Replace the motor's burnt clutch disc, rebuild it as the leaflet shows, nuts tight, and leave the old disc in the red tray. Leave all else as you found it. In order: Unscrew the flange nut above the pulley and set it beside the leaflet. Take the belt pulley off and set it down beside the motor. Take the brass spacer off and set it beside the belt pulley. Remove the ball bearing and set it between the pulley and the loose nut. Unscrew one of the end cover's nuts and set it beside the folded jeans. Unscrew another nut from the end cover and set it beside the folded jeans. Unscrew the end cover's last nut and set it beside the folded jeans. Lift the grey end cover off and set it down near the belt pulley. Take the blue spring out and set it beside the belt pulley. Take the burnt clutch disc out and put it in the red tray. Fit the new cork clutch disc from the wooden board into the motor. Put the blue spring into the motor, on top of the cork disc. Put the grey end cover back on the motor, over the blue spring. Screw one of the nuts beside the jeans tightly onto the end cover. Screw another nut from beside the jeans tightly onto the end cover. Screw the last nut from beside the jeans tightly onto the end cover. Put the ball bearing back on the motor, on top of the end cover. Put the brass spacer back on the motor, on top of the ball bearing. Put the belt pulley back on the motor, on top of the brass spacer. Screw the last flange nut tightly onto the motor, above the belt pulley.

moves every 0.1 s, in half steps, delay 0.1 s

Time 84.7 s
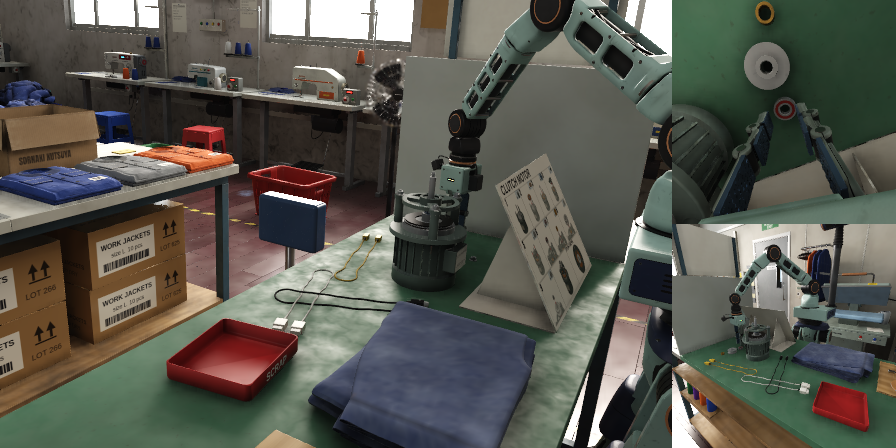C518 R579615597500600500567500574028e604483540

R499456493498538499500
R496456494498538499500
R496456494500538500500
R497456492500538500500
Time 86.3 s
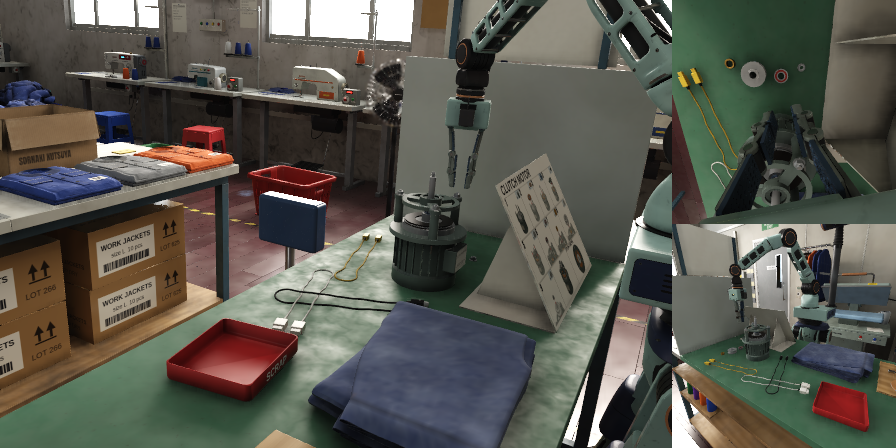C518 R577577590500600500595500470023e602463518

R493472477498536499500
R492476474498538499500
R492480470500538500500
R491484464500536500500
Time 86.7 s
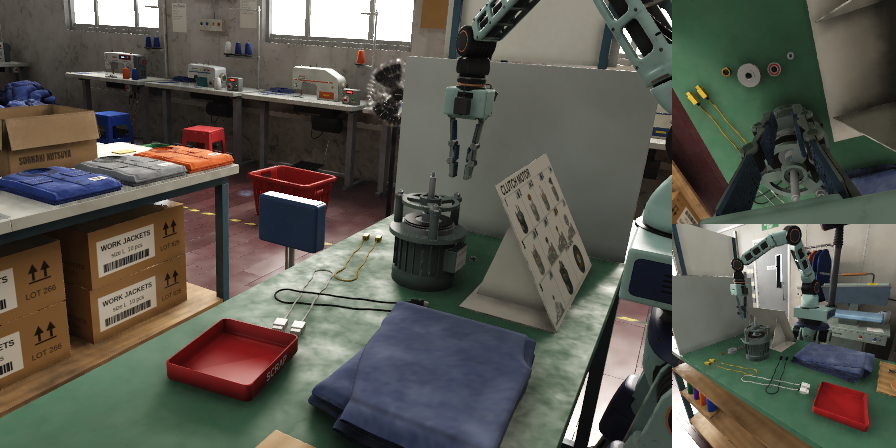C518 R575571585500600500583500444023e602460511

R490488460498536499500
R489492459499538497500
R487496458500538500500
R490498457500538500500
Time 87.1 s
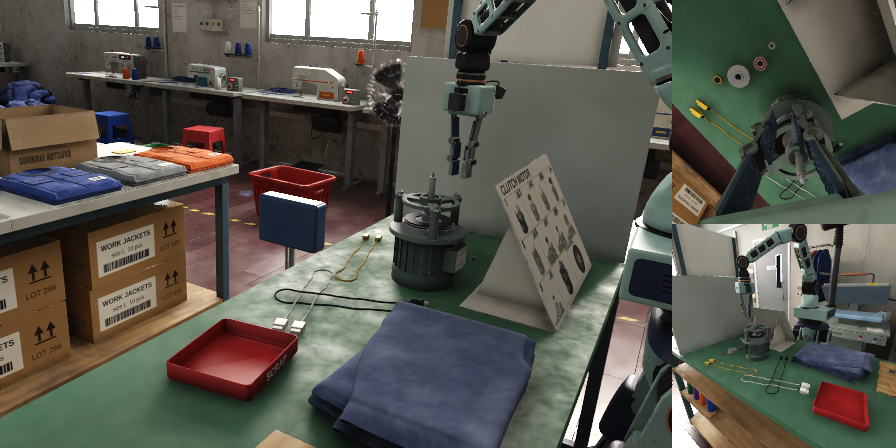C518 R573568576500600500564500423023e602457504

R491510467500530500500
R494532480498516499500
R498536490498506499500
R498520499
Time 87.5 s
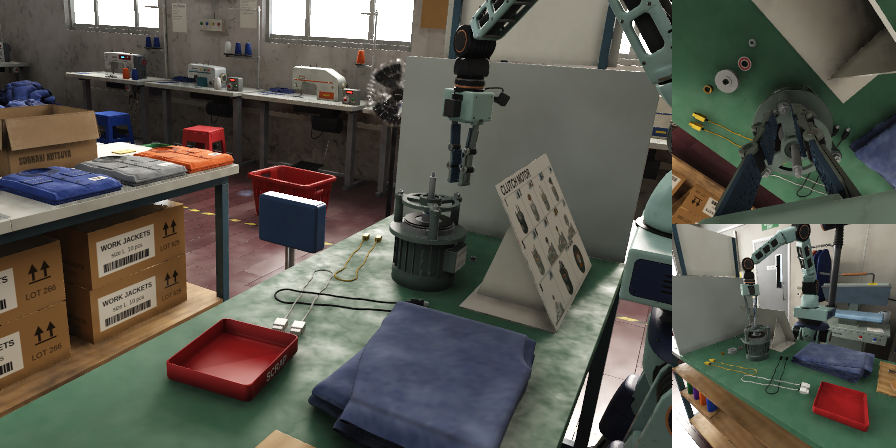C518 R572572570500600500549500413023e601456500

R500504500500500500500
hold
hold
R502510501
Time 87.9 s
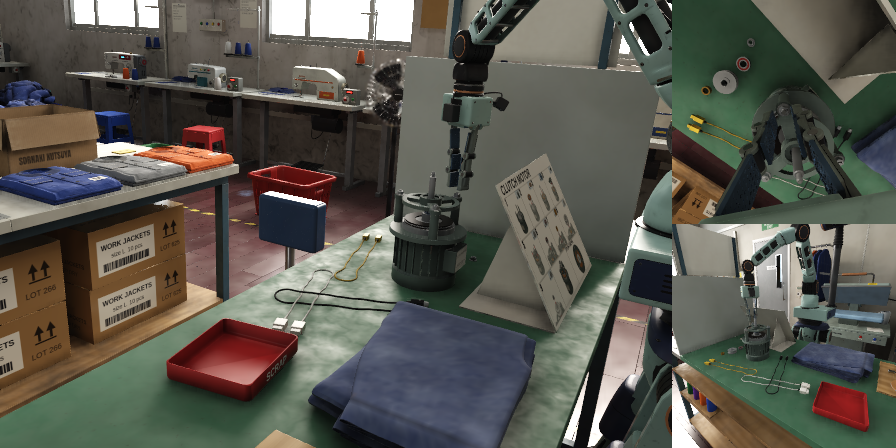C518 R571574570500600500549500413023e600457500

R504520502
R504522502
R500516500
hold
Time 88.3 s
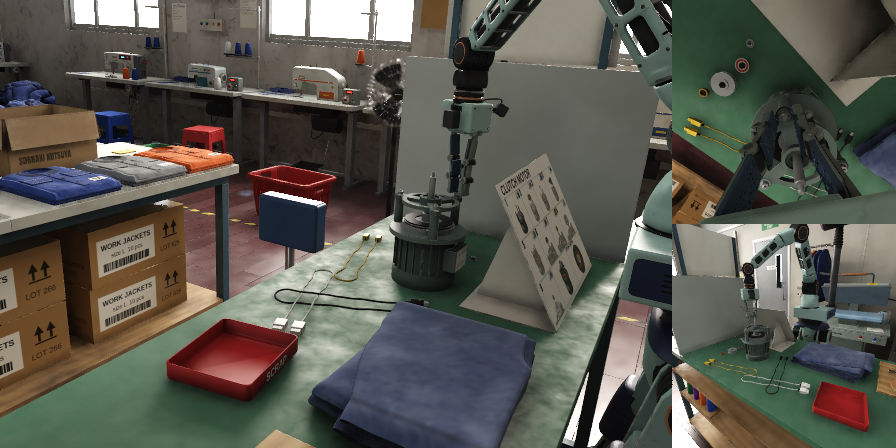C518 R572577570500600500549500413023e599458502

R500502500
R499500502500500500492
hold
R500500500
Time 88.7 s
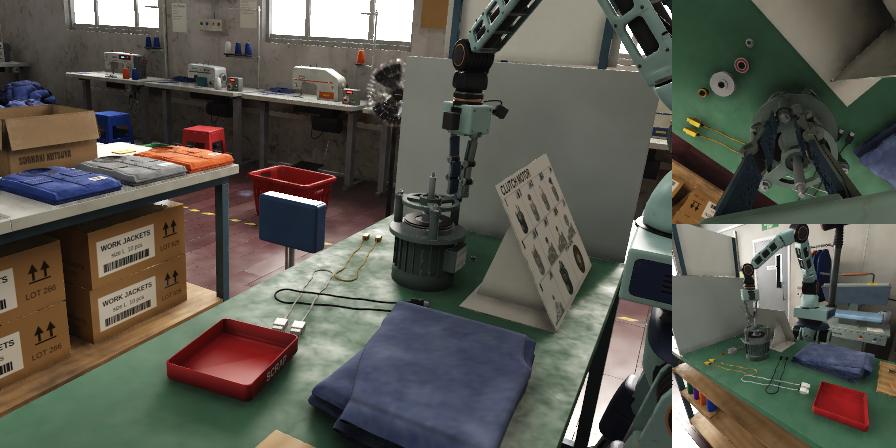C518 R572578570500600500549500413020e598458502

hold
hold
R500506500
R500510500500500500485
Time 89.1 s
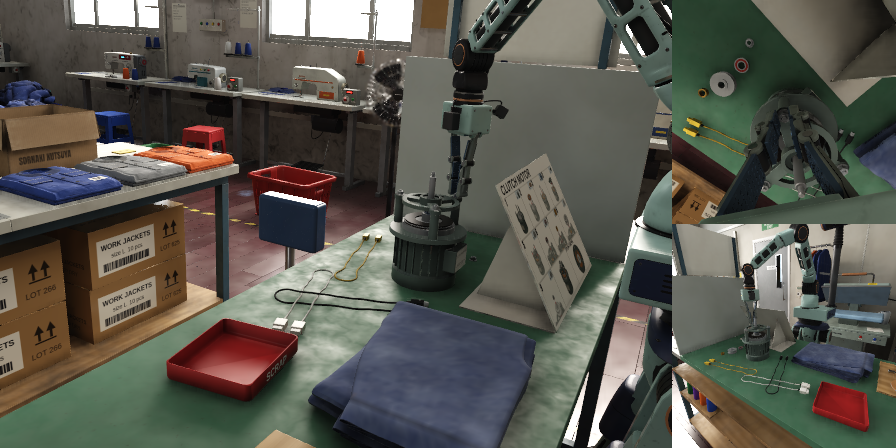C518 R572578570500600500549500413015e598458502

R500508500
R500506500
hold
hold
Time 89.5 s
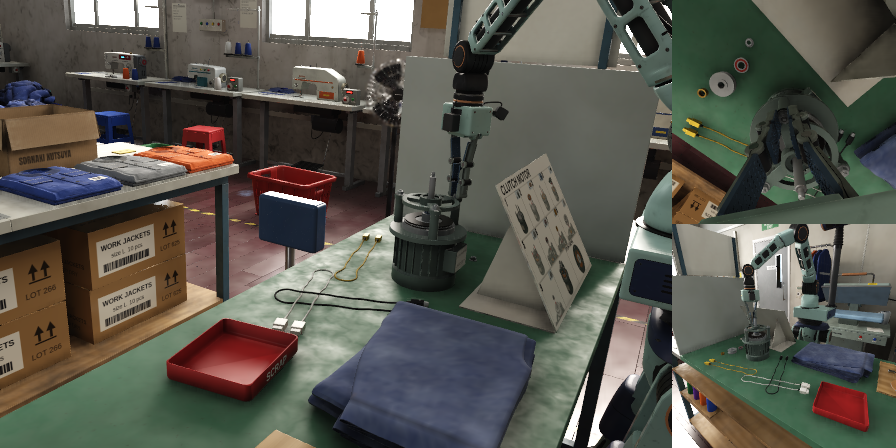C518 R572579570500600500549500413012e598459502

hold
hold
hold
R500506500500484500500
R500506500500468500500
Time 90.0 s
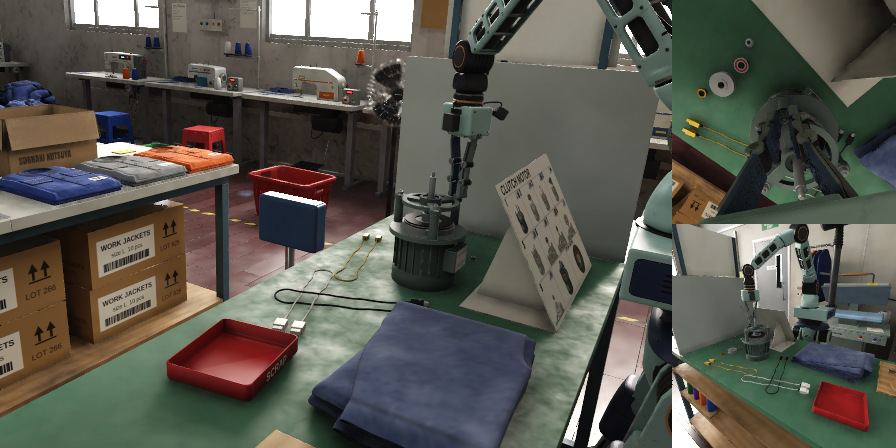C518 R572579570500600500550500413012e598459502

R500506500500460500500
R500506500500458500500
R500502500500458500500
R500500500500456500500
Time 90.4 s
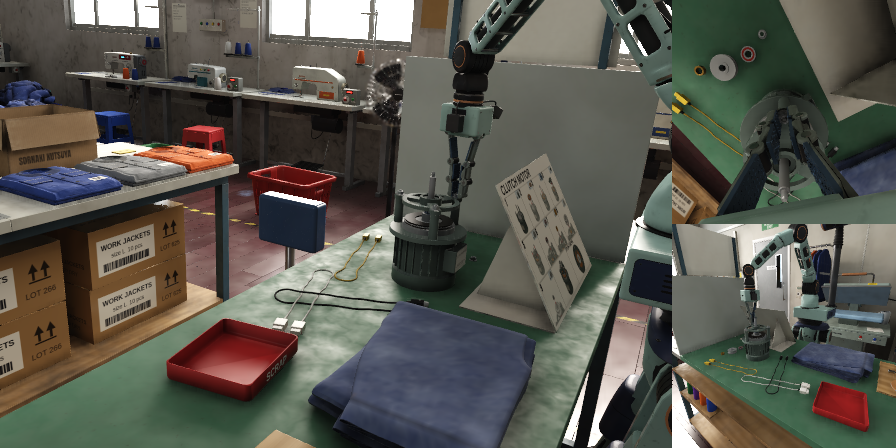C518 R572579570500600500573500431012e600458503

R500498500500432500500
R500498500500406500500
R500498500500396500500
R500498500500394500500
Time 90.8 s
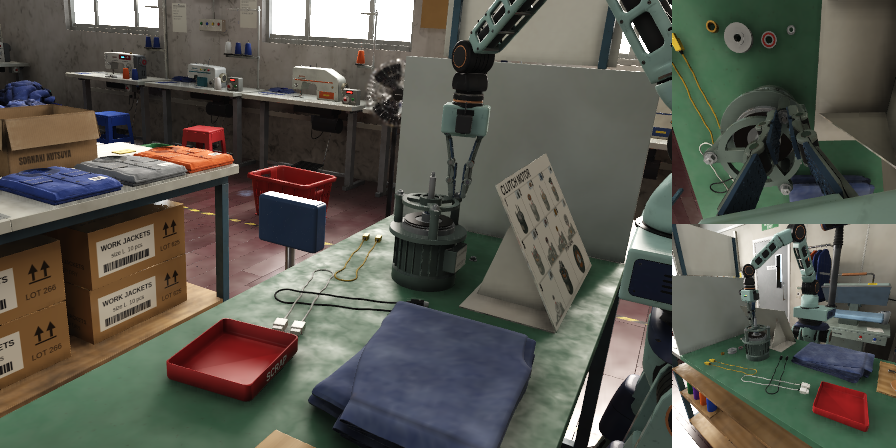C518 R572579570500600500598500481012e603457506

R502498501500394500500
R502498501500392500500
R502498501500392500500
R502498501500392500500
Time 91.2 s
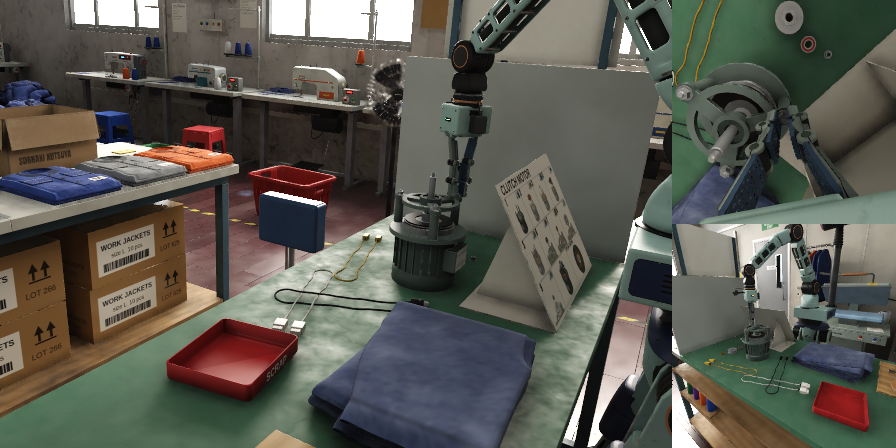C518 R572579570500600500582500558012e608456509

R504498502500394500500
R504498502500392500500
R504498502501392498500
R503498504501394498500
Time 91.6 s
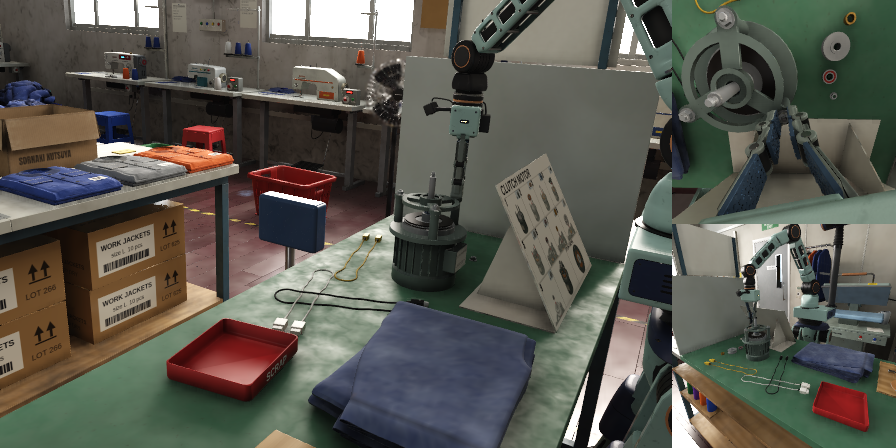C518 R572579570500600500516500599012e613455512

R503498504500394500500
R503498504500394500500
R505498504500392500500
R505498504501394498500
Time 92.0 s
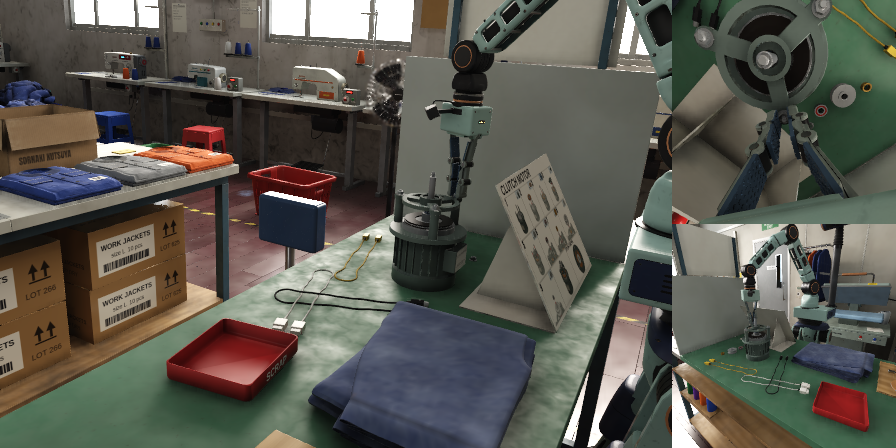C518 R572579570500600500439500579012e617455516

R504498506501394498500
R504496506500400500500
R504496506500438500500
R502496505502480501516
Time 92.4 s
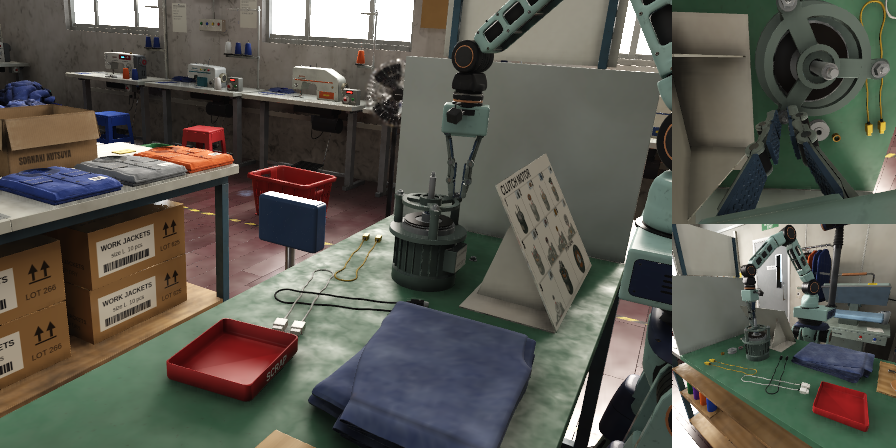C518 R572579570500600499402500518012e621456519

R502494505503522499500
R503496504501552498500
R498500499500580500500
R498500499500600500500
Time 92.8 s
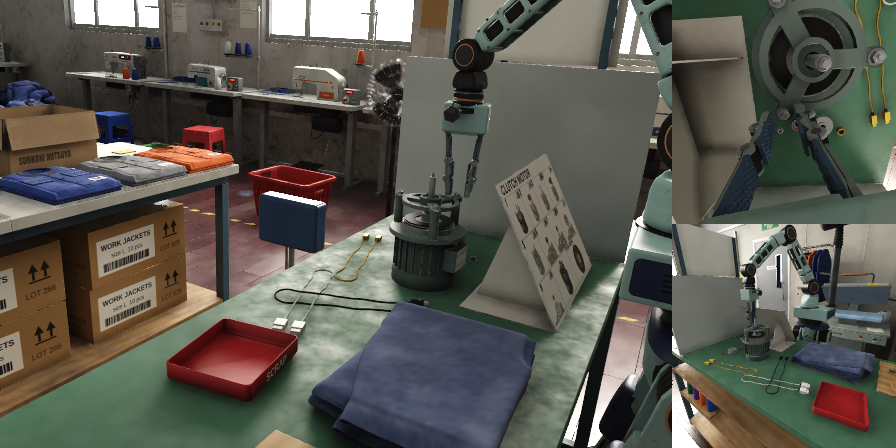C518 R572578570500600500408500539028e621455519

R500500500500610500500
R500500500500612500500
R500500500500612500500
R501500498500612500500
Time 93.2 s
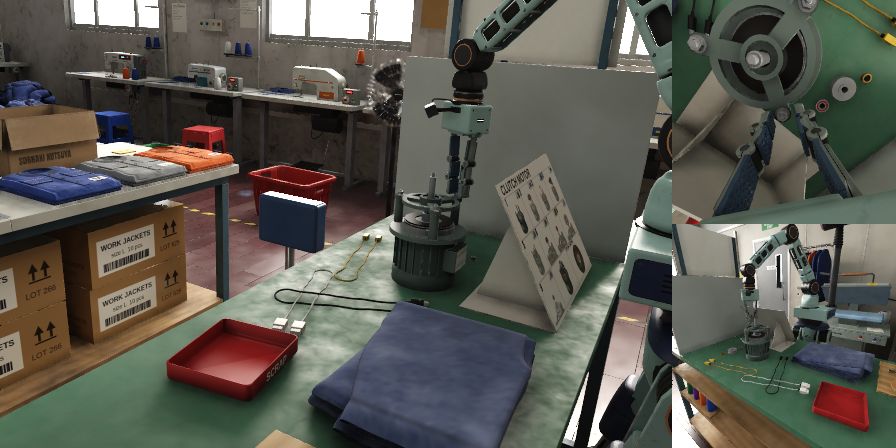C518 R572578570500600500466500594028e617455516

R500500500500610500500
R498500499500610500500
R498502499500612500500
R501502498500612500500
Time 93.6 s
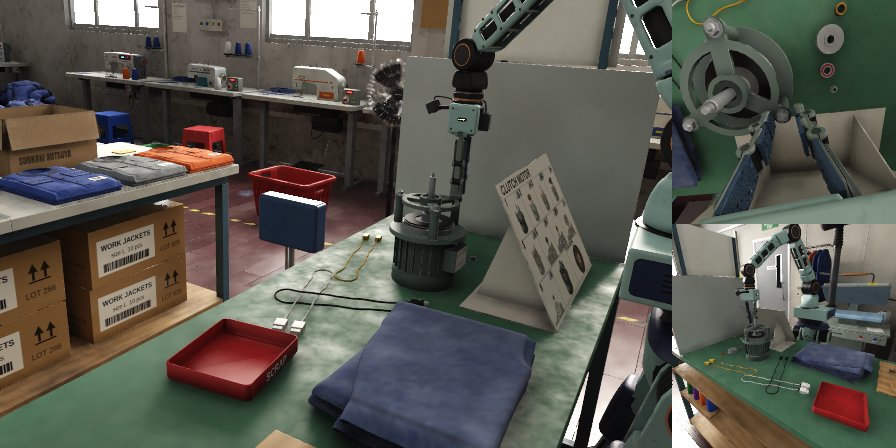C518 R572578570500600500547500588028e612455512

R502500501500610500500e472502480
R500500500500610500500
R498500499500612500500
R500502500501612498500
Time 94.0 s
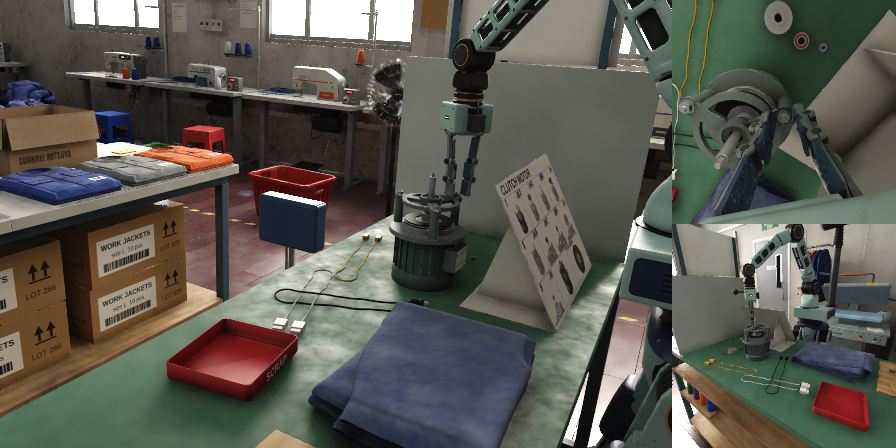C518 R572578570500600500597500525028e607456508

R500500500500610500500
R498500499500610500500
R500500500500612500500
R500500500500610500500
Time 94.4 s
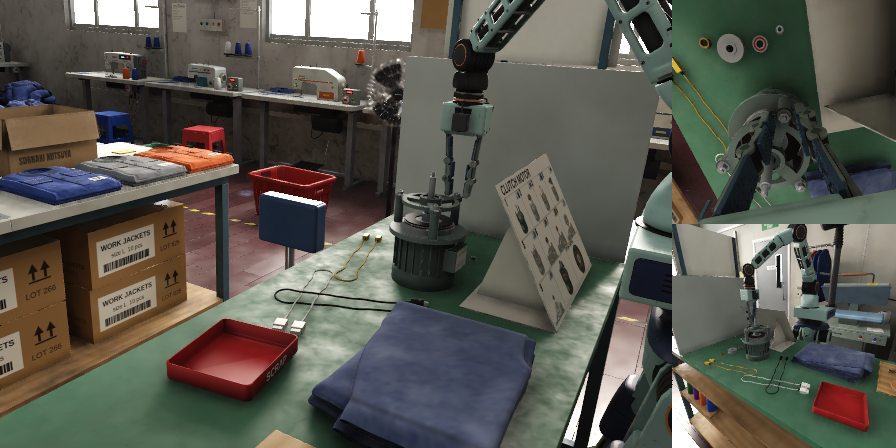C518 R572578570500600500583500445028e602457505

R501500498500610500500
R500500500500612500500
R500502500500610500500
R500502500500610500500
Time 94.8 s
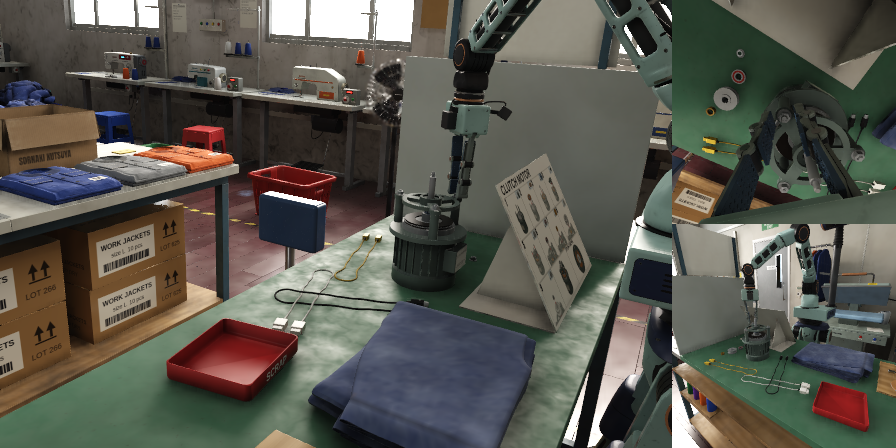C518 R572578570500600500515500401028e596459501

R501500498498610499500
R500500500498604499472
R499500502501566498500
R500500500501526498500
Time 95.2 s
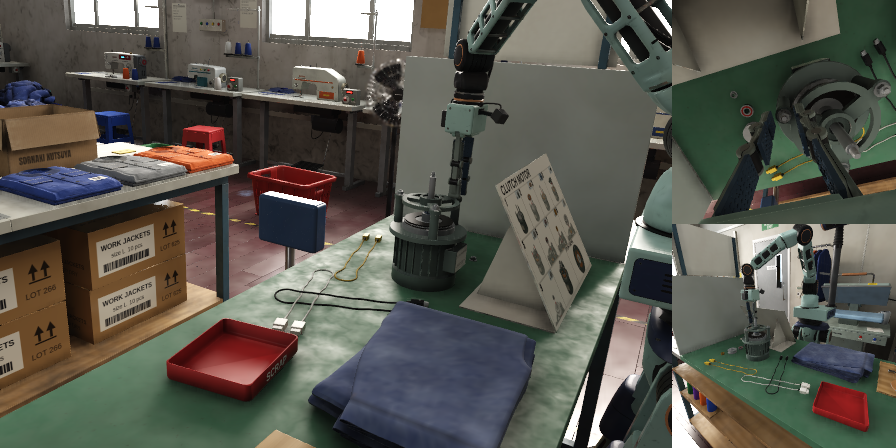C518 R572578570500600500442500418026e590462497

hold
hold
hold
hold
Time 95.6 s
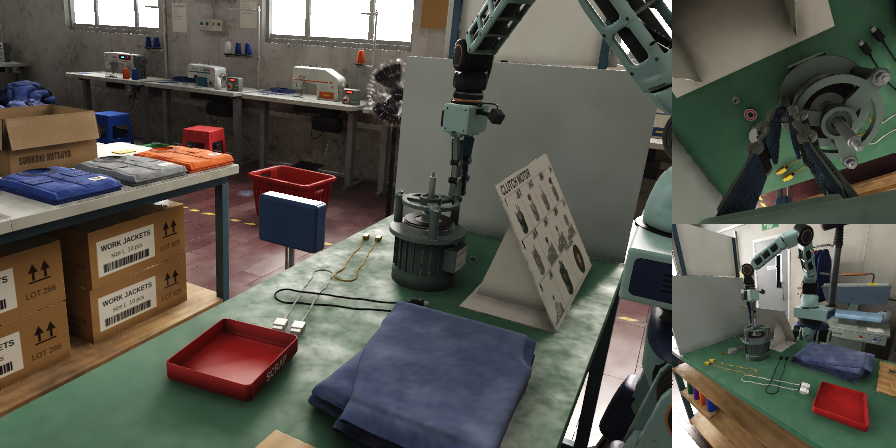C518 R572578570500600500438500421012e589463496

hold
R502500501500454500500
R502500501500410500500
R502500501500394500500
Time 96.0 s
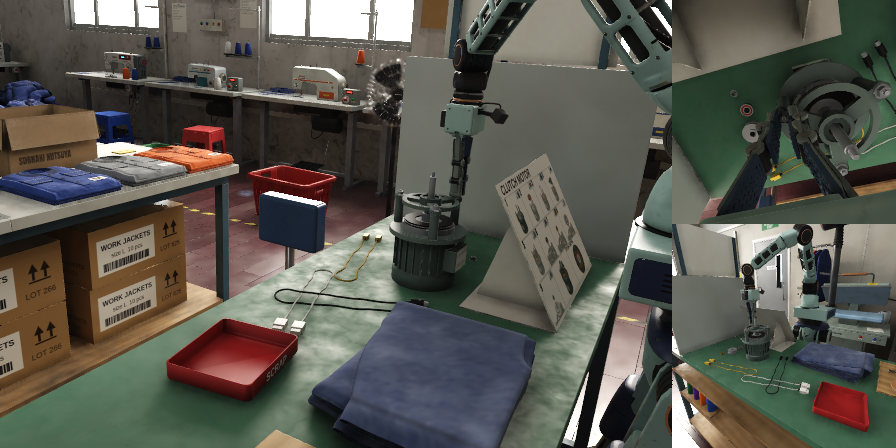C518 R572578570500600500458500409012e590462497

R502500501500394500500
R502500501500394500500
R502500501499392502500
R502500501499392502500
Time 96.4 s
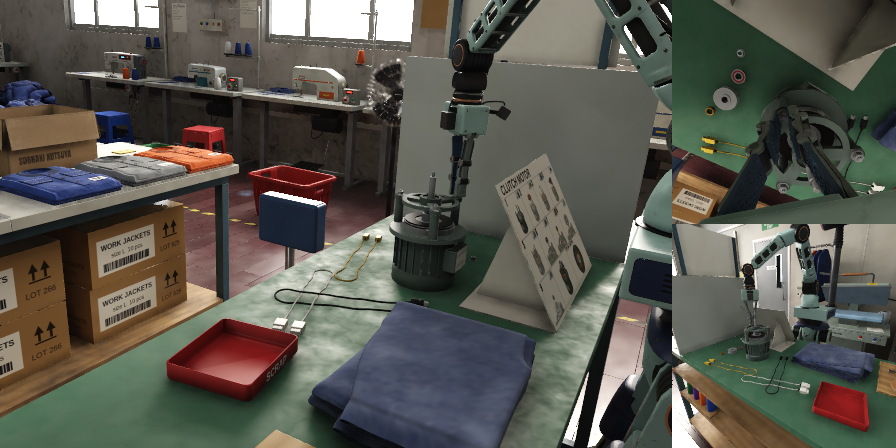C518 R572578570501600500536500407012e596459501

R502500501500392500500
R501500503500392500500
R501500503500394500500
R501498503500394500500
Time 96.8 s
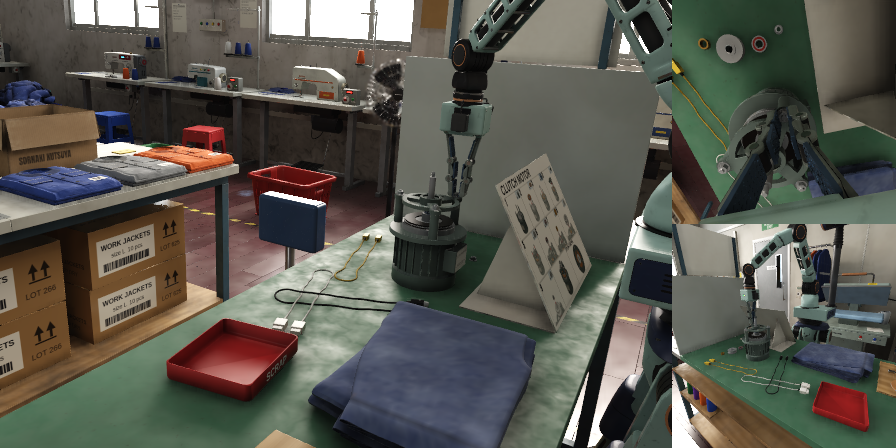C518 R572578570500600500592500461012e602457505

R501498503500394500500
R501498503500394500500
R501498503500392500500
R501498503500392500500
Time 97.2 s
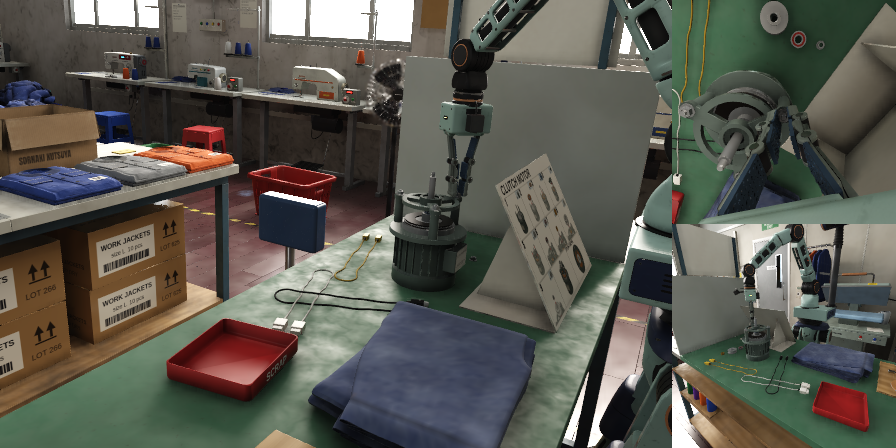C518 R572578570500600500592500539012e607456508

R501498503500394500500
R501498503500392500500
R501498503500394500500
R501498503500392500500
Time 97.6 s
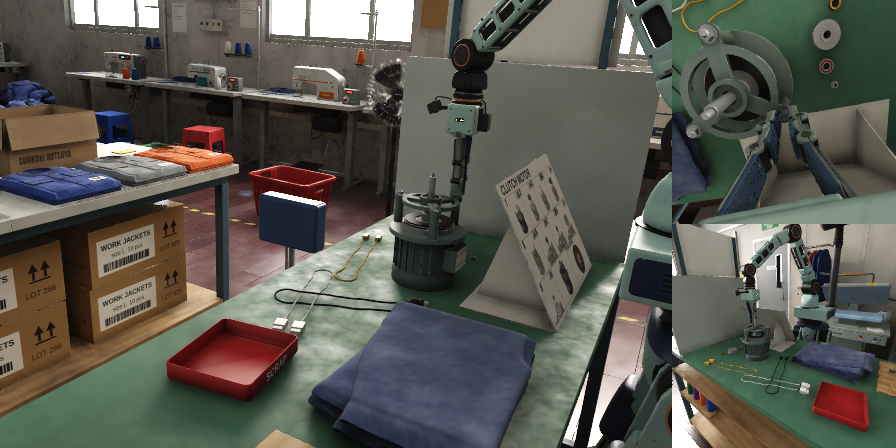C518 R572578570500600500535500594012e612455512

R501498503500392500500
R501498503500392500500
R503498504500394500500
R503498504500394500500
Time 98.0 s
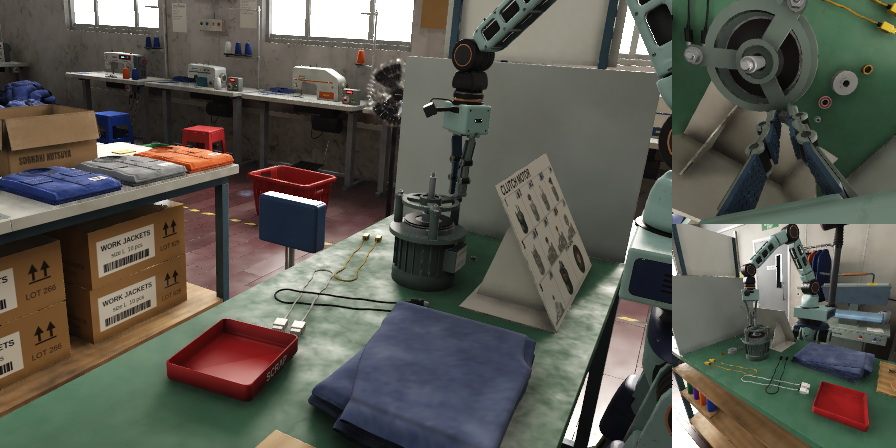C518 R572578570500600500457500590012e616455515

R503498504500392500500
R503498504500392500500
R503498504501400498500
R503496504501438498500
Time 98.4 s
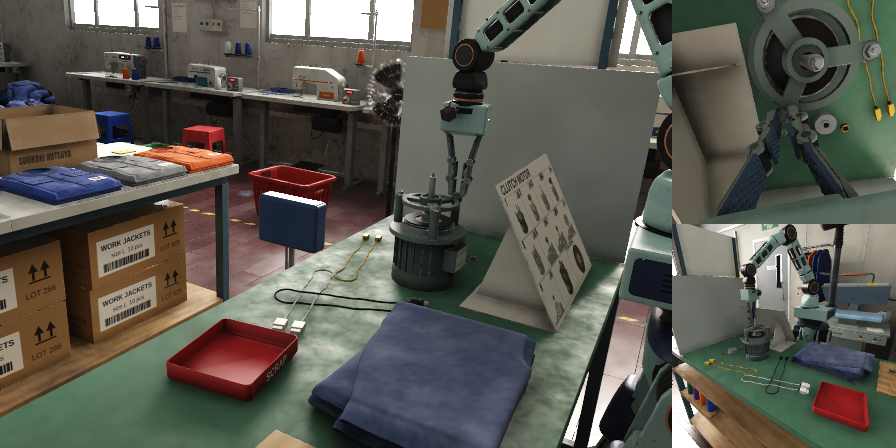C518 R572578570500600500405500532012e621455518

R503496504500482500516
R503496504500522500500
R502498501500552500500
R496500498500580500500
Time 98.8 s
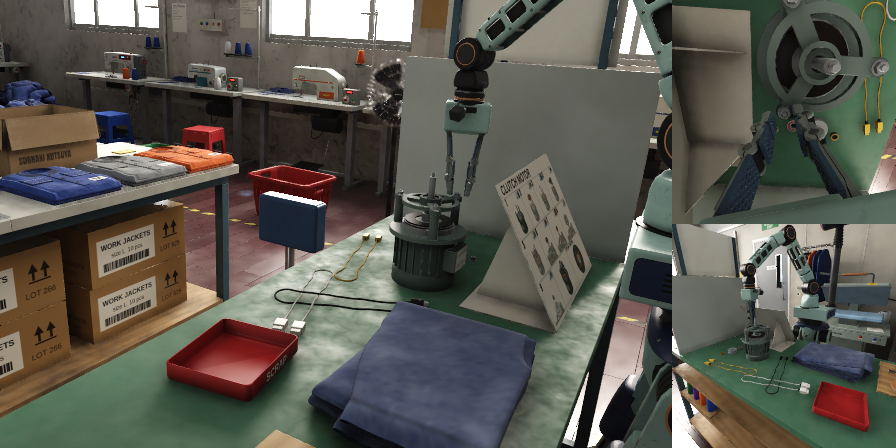C518 R572577570500600500404500527028e622455519

R498500499500600500500
R500500500500610500500
R500500500500612500500
R498500499500610500500
